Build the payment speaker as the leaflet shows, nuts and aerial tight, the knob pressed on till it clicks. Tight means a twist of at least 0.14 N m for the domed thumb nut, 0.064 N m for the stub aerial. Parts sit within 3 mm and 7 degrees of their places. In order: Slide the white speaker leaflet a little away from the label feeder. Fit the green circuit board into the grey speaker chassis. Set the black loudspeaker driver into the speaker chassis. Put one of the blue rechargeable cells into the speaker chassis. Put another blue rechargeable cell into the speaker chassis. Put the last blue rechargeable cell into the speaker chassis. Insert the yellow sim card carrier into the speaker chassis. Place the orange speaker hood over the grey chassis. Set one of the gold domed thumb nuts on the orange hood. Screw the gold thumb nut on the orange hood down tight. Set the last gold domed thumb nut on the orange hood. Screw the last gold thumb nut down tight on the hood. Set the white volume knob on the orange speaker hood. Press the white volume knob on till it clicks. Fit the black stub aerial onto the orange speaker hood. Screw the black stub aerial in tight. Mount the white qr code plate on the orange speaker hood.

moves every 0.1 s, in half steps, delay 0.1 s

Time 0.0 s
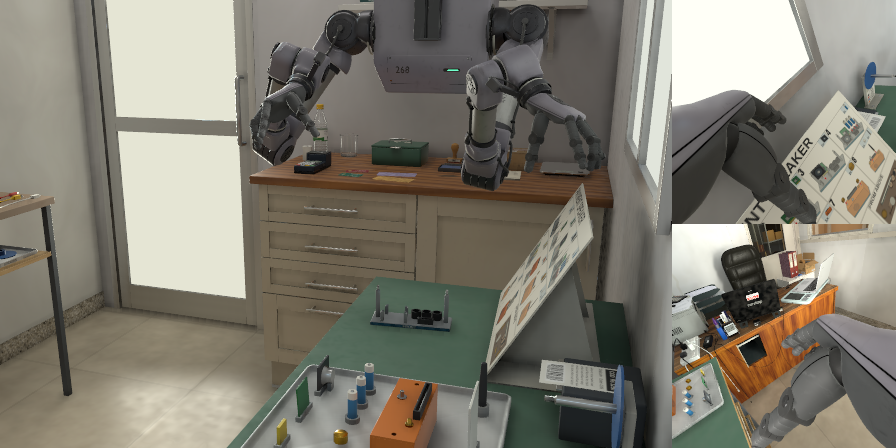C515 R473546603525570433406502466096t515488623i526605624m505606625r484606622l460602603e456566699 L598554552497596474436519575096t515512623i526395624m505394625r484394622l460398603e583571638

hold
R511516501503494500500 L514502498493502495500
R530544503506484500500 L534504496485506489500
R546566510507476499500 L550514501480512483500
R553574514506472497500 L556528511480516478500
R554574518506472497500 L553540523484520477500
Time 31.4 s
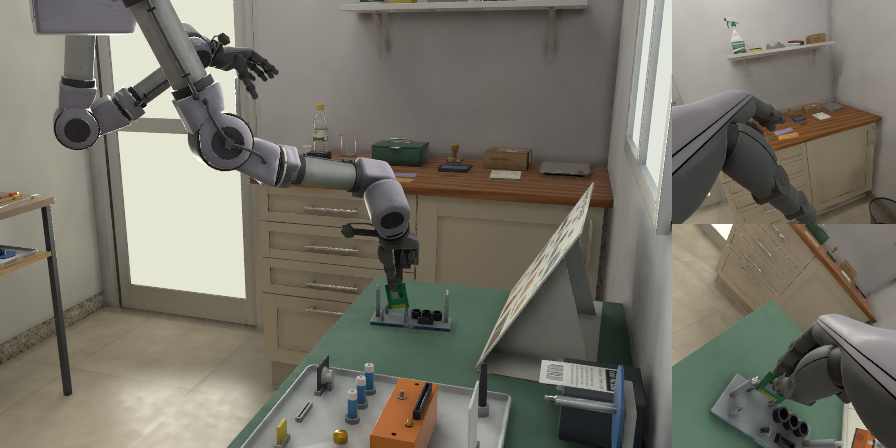C515 R527619576510599504518494598000t515542624i521554625m505553625r488543556l472540551e450540529 L452525685562577515470541414096t515513623i526394624m505393625r484394622l460398603e355544623

hold
hold
hold
hold
R500494500499500499500
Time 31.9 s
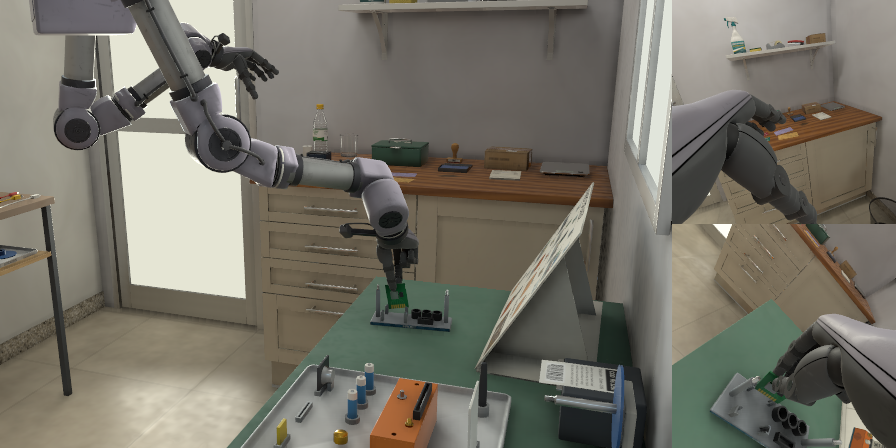C515 R527619575511599504518495598000t515542624i521554625m505553625r488543556l472540551e450540529 L452525685562577515470541414096t515513623i526394624m505393625r484394622l460398603e355544623

R500488500499500496500
hold
hold
hold
R501500501501500501500
R500504500503498506500
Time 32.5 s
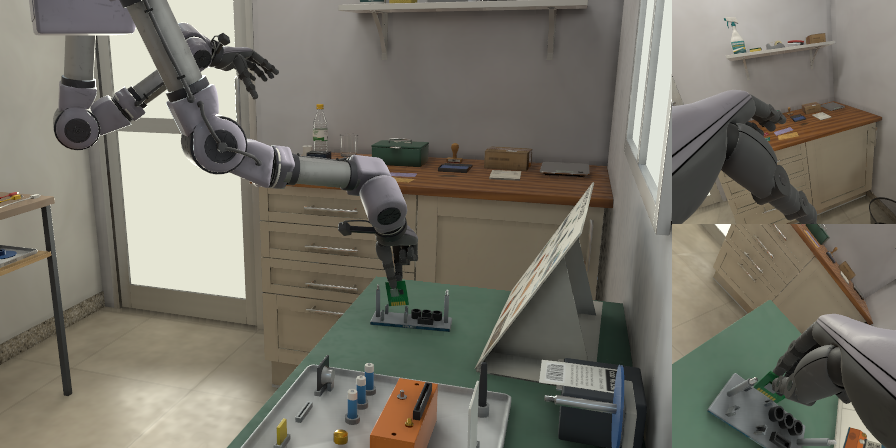C515 R527618576512599503518495598000t515542624i521554625m505553625r488543556l472540551e448540529 L452525685562577515470541414096t515513623i526394624m505393625r484394622l460398603e355544623

R501506499502496509500
R500506497503496506500i499488495
R497504500501498504500
R500506500501500507500
R506506500504500510500
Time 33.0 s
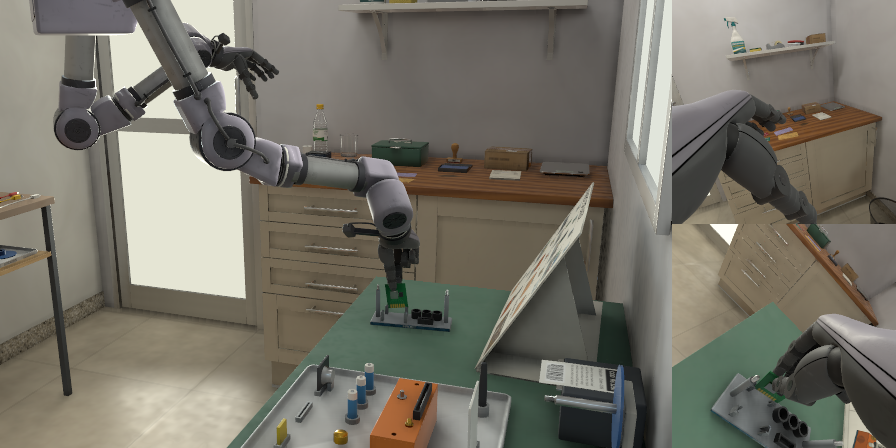C515 R527619575507600505516494599000t515542624i521554625m505553625r488543556l472540551e453539529 L452525684562577515470541414096t515513623i526394624m505393625r484394622l460398603e355544623

R509508498504500513500
R499500499499500499500
hold
hold
hold
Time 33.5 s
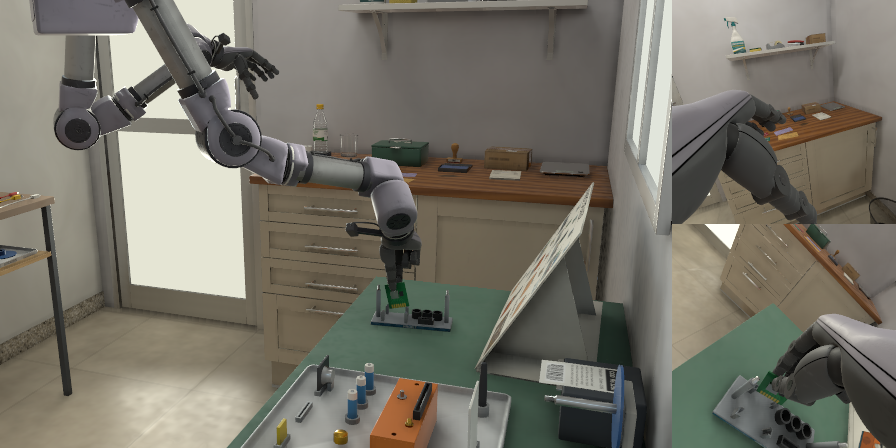C515 R526620575504600506516494599000t516542624i521554625m505553625r488543556l472540551e454538529 L451525685561577515470541414096t515513623i526394624m505393625r484394622l460398603e355544623

hold
Rt501518493m500492497
R500496500
R500488500500500497500
R499488499500500494500
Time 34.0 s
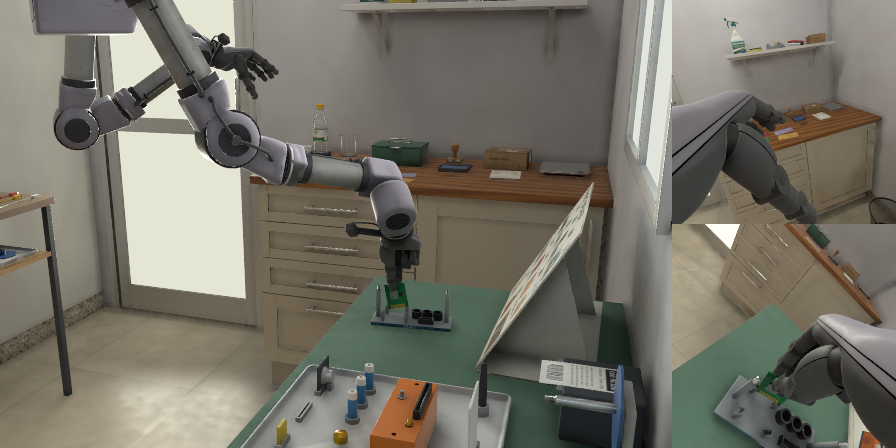C515 R527619576505600506516493599000t515542624i521554625m505554625r488543556l472540551e453539528 L452525685562577515470541414096t515513623i526394624m505393625r484394622l460398603e355544623

hold
hold
hold
R501498501500500503500
R504500499505502512500
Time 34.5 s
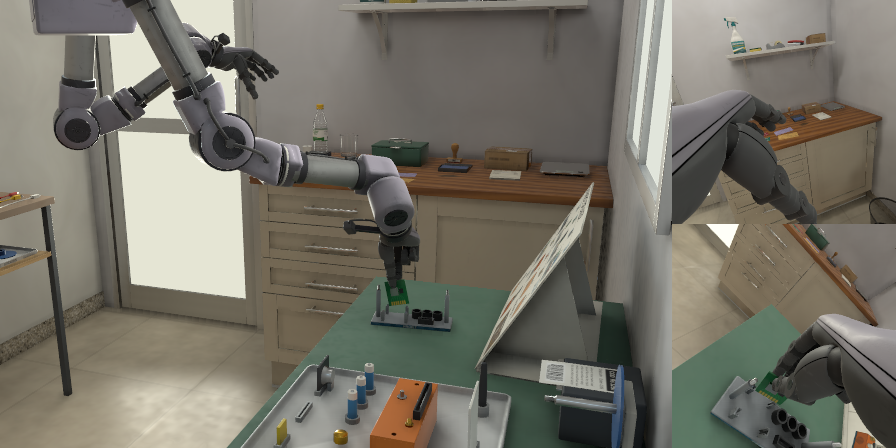C515 R527617575506600506516493598000t515542624i521554625m505554625r488543556l472540551e452539528 L452525685562577515470541414096t515513623i526394624m505393625r484394622l460398603e355544623

R507500496512502519500
R504502496509500513500
R501506499
R496510501501500501500
R500506500500500503500
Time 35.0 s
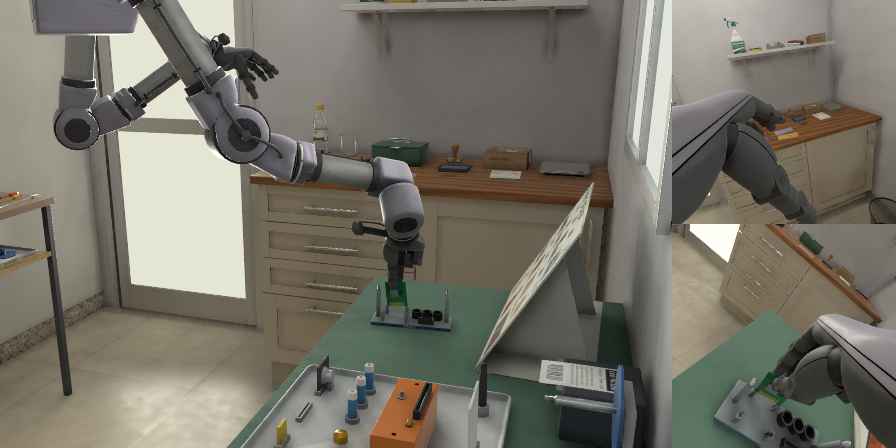C515 R527619575497599512517489598000t515542624i521554625m505554625r488543556l472540551e458536528 L452525685562577515470541414096t515513623i526394624m505393625r484394622l460398603e355544623

R504506499501500507500
R507506499504500510500
R509508498502500511500
R507510499502500511500
R503508500502500509500
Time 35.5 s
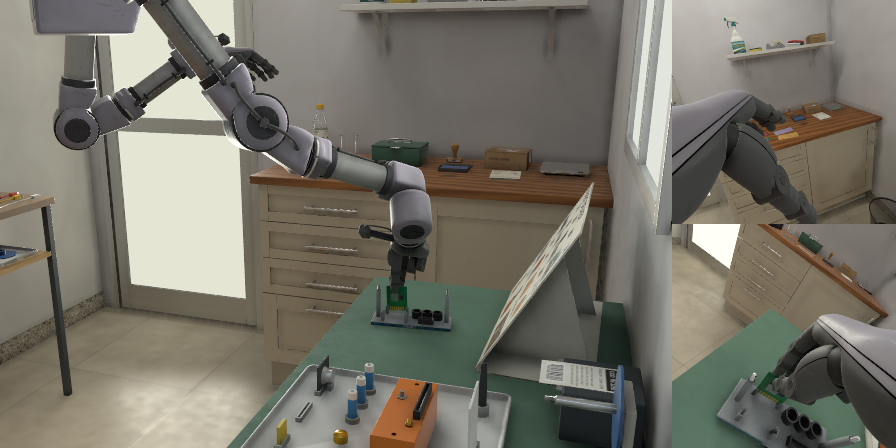C515 R528621575488598513518489598000t515542624i521554625m505554625r488543556l472540551e468530530 L452525685562577515470541414096t515513623i526394624m505393625r484394622l460398603e355544623

R501508499
R500510500500500500500
R500510500
R500506500
hold
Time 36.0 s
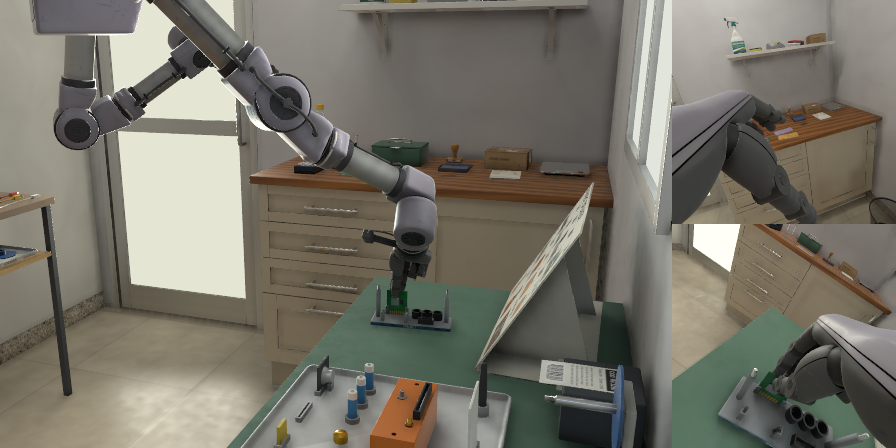C515 R529623575487598514519488598000t515542624i521554625m505554625r488543556l472540551e476524533 L452525685562577515470541414096t515513623i526394624m505393625r484394622l460398603e355544623

Rm500491495
hold
Rt501514494i499491496m500493496
Rt500506498i500497499m500497499
Rt500499500i500501500m500501500
hold
Rt500499500i500501500m500501500
Ri500501500m500501500
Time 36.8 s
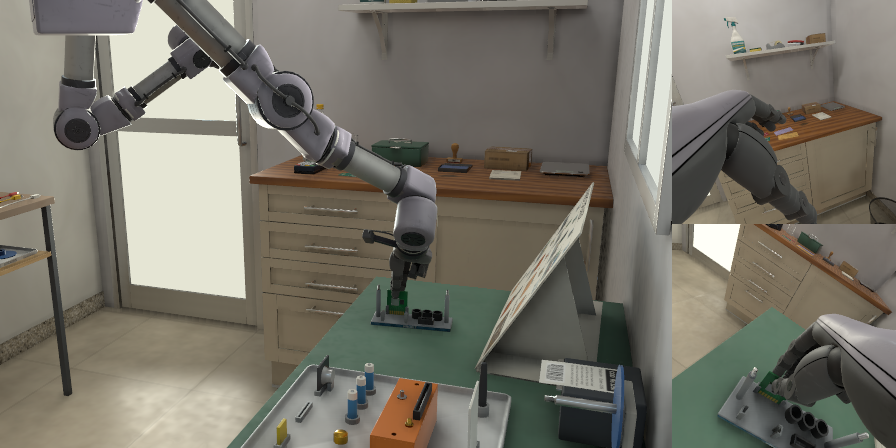C515 R529623575487598514518489598001t515540624i521556625m505555626r488543556l472540551e476524533 L452525685562577515470541414096t515513623i526394624m505393625r484394622l460398603e355544623

Rt500498500i500503500m500503500
Rt500494500i500505500m500505500r500499502l500499502
Rm500504500r500499505l500499504
Ri500502500r500499505l500499504
Ri500499500r500499506l500499505
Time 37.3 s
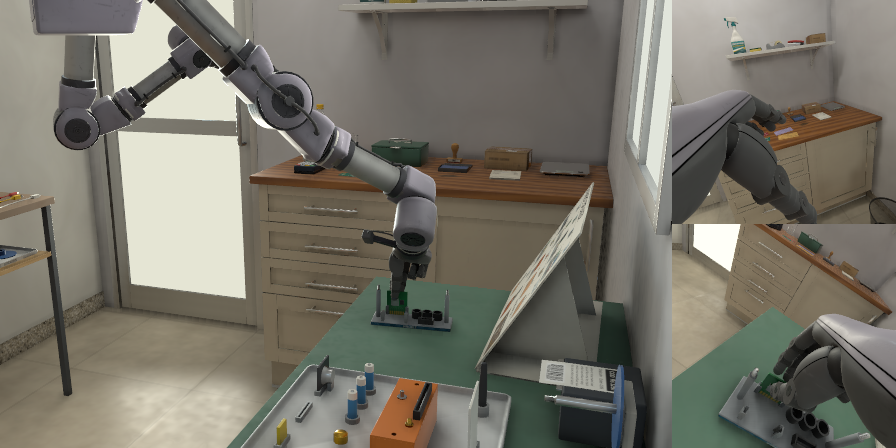C515 R528623575487598514518489598011t515534624i522561625m505560626r488542560l473539554e476524533 L452525685562577515470541414096t515513623i526394624m505393625r484394622l460398603e355544623

R503488500i500499500r500499505l500499504
R500474500499502501500r500499504l500499504
R496468498
R496464496496506501500t500498500i500502500m500502500
R491454484486518505500t500496500i500503500m500503500
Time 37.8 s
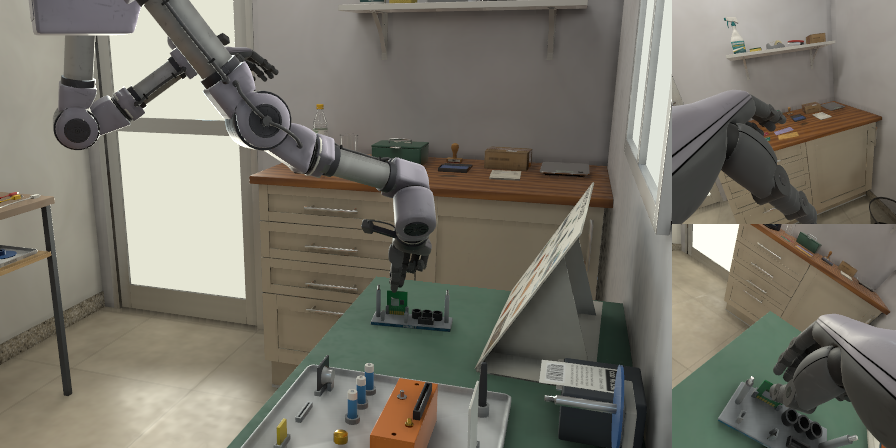C515 R528616574486598512521491597012t515534624i522560625m505561626r489540566l473538559e464533528 L452525685562577515470541414096t515513623i526394624m505393625r484394622l460398603e355544624

R480450472475532509500
R474462462467546511500i500502500
R474478456461554514500
R473488452460558512500
R470492446458560511500
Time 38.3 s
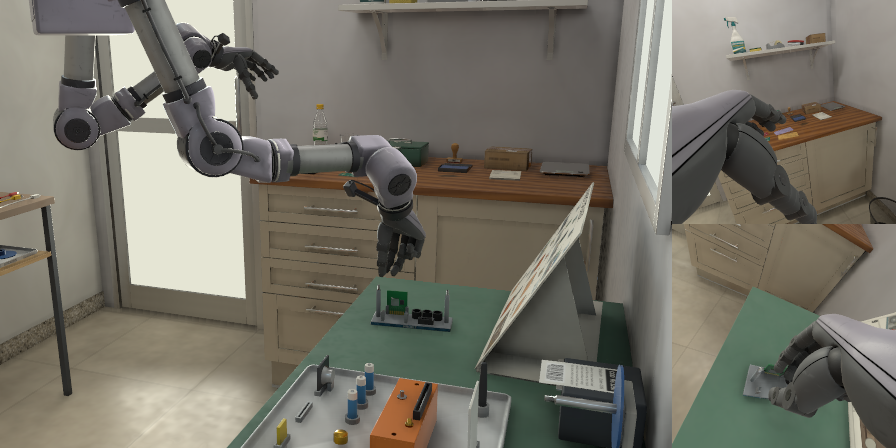C515 R522607563477597490559522578018t515530624i522563625m505563626r489540566l473538559e444542526 L452525685562577515470541414096t515513623i526394624m505393625r484394622l460398603e355544624

R465496443460560504500
R463496441462560494500
R461498438466560483500
R461498436467560476500
R455500433471558467500
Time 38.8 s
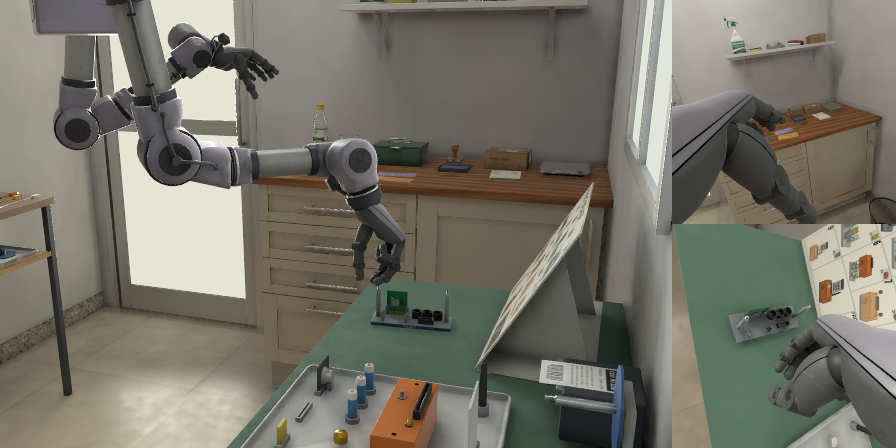C515 R511605545474593474592532523018t515530624i522564625m505563626r489540566l473538559e425545529 L452525685562577515470541414096t515513623i526394624m505393625r484394622l460398603e355544624

R451502428475554458500
R446506422481546449500
R443510416487540444500
R441512413497530440500
R439516412503520441500
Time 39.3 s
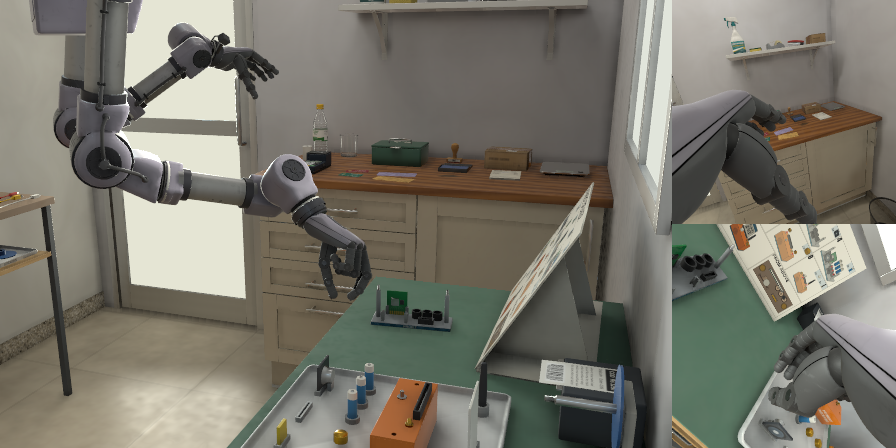C515 R499606524507594468597486479018t515530624i522564625m505563626r489540566l473538559e397543518 L452525685562577515470541414096t515513623i526394624m505393625r484394622l460398603e355544624

R444518413513510448500
R445520415521500457500
R445522415525494464500
R454520428524492473500
R469514450518492481500
